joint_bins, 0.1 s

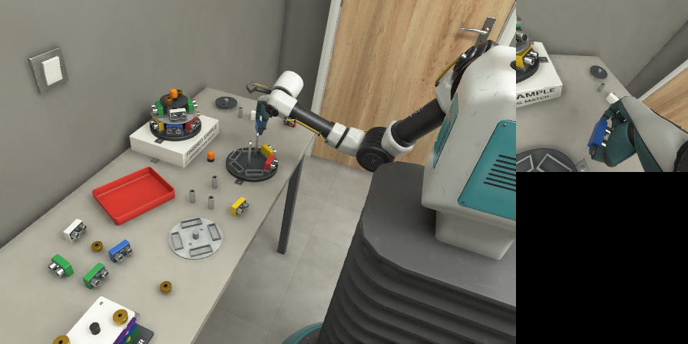R joints 23 16 84 -10 -76 58, 549 -409 71, 14 10 -98, 55 -83 0, 27, tips 15 17 124, 15 75 125, 6 43 65, -9 41 58, -21 41 52. Torso joints 378. Base. Camera 187 616 737, 25 -74 -63, -92 -38 7

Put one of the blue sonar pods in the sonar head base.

126 133 135 148 131 104 34 128 128 128 128 128 128 128 129 127 127 129 127 128 128 128 128 128 128 128
